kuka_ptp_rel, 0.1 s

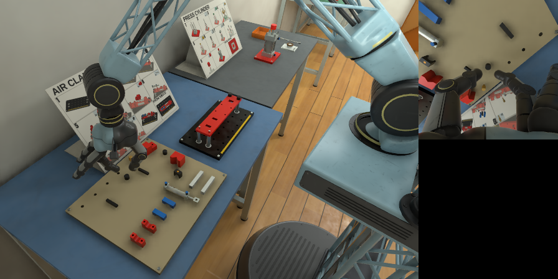R joints -12 49 32 100 -37 42 17, 617 397 923, 0 0 -100, 67 74 0, 25, tips 0 -25 176, 30 125 157, 0 23 178, -30 125 157. Torso joints 583. Camera 109 683 1547, 42 -60 -68, -79 -61 5

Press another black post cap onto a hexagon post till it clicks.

GRIP(25.0)
